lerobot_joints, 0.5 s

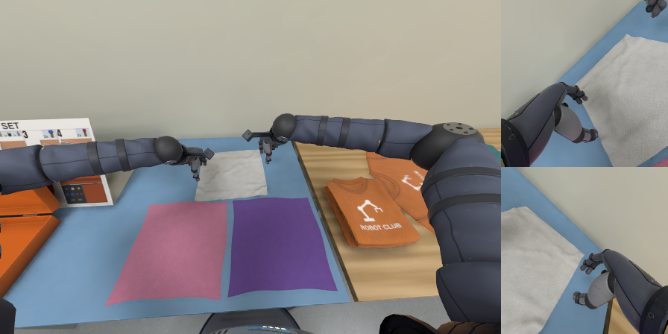R joints 92 32 -100 96 57 -62 66, 619 -89 89, 1 0 -100, 99 14 1, 46, tips 15 16 124, 24 78 125, 6 77 125, -9 40 66, -21 39 59. L joints 94 46 -108 107 51 -57 71, 583 169 58, 2 0 -100, -99 11 -2, 64, tips 15 -8 125, 24 -86 126, 6 -86 125, -10 -40 66, -21 -39 59. Torso joints 618. Base. Head -3 46. Camera 131 -4 531, 70 -4 -72, -5 -100 0
{"right_j1.pos": 92.3, "right_j2.pos": 32.2, "right_j3.pos": -99.5, "right_j4.pos": 95.8, "right_j5.pos": 56.6, "right_j6.pos": -62.5, "right_j7.pos": 66.4, "right_grip.pos": 48, "right_thumb_x.pos": 15.0, "right_thumb_y.pos": 16.5, "right_thumb_z.pos": 124.5, "right_index_x.pos": 23.8, "right_index_y.pos": 77.6, "right_index_z.pos": 125.3, "right_middle_x.pos": 6.5, "right_middle_y.pos": 77.4, "right_middle_z.pos": 125.4, "right_ring_x.pos": -9.4, "right_ring_y.pos": 40.3, "right_ring_z.pos": 65.6, "right_little_x.pos": -20.8, "right_little_y.pos": 39.0, "right_little_z.pos": 59.2, "left_j1.pos": 94.2, "left_j2.pos": 45.8, "left_j3.pos": -107.7, "left_j4.pos": 107.2, "left_j5.pos": 51.0, "left_j6.pos": -56.9, "left_j7.pos": 71.0, "left_grip.pos": 66, "left_thumb_x.pos": 15.2, "left_thumb_y.pos": -7.8, "left_thumb_z.pos": 124.9, "left_index_x.pos": 23.5, "left_index_y.pos": -86.1, "left_index_z.pos": 125.7, "left_middle_x.pos": 6.4, "left_middle_y.pos": -86.5, "left_middle_z.pos": 125.4, "left_ring_x.pos": -10.3, "left_ring_y.pos": -40.1, "left_ring_z.pos": 65.5, "left_little_x.pos": -21.1, "left_little_y.pos": -39.2, "left_little_z.pos": 59.4, "t1.pos": 618.5, "forward.pos": 0.0, "left.pos": 0.0, "turn_left.pos": 0.0, "pan.pos": -2.9, "tilt.pos": 45.8}

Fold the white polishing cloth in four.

{"right_j1.pos": 92.3, "right_j2.pos": 32.2, "right_j3.pos": -99.5, "right_j4.pos": 95.8, "right_j5.pos": 56.6, "right_j6.pos": -62.5, "right_j7.pos": 66.3, "right_grip.pos": 48, "right_thumb_x.pos": 15.2, "right_thumb_y.pos": 17.0, "right_thumb_z.pos": 124.4, "right_index_x.pos": 23.8, "right_index_y.pos": 77.4, "right_index_z.pos": 125.3, "right_middle_x.pos": 6.4, "right_middle_y.pos": 76.8, "right_middle_z.pos": 125.3, "right_ring_x.pos": -9.5, "right_ring_y.pos": 40.5, "right_ring_z.pos": 65.6, "right_little_x.pos": -21.1, "right_little_y.pos": 39.4, "right_little_z.pos": 59.1, "left_j1.pos": 94.5, "left_j2.pos": 45.4, "left_j3.pos": -107.3, "left_j4.pos": 105.4, "left_j5.pos": 52.4, "left_j6.pos": -56.4, "left_j7.pos": 69.2, "left_grip.pos": 54, "left_thumb_x.pos": 15.2, "left_thumb_y.pos": -13.8, "left_thumb_z.pos": 124.9, "left_index_x.pos": 23.5, "left_index_y.pos": -80.7, "left_index_z.pos": 125.7, "left_middle_x.pos": 6.3, "left_middle_y.pos": -80.4, "left_middle_z.pos": 125.4, "left_ring_x.pos": -10.0, "left_ring_y.pos": -40.2, "left_ring_z.pos": 65.5, "left_little_x.pos": -20.6, "left_little_y.pos": -38.8, "left_little_z.pos": 58.7, "t1.pos": 618.5, "forward.pos": -0.1, "left.pos": 0.0, "turn_left.pos": 0.0, "pan.pos": -2.9, "tilt.pos": 45.8}
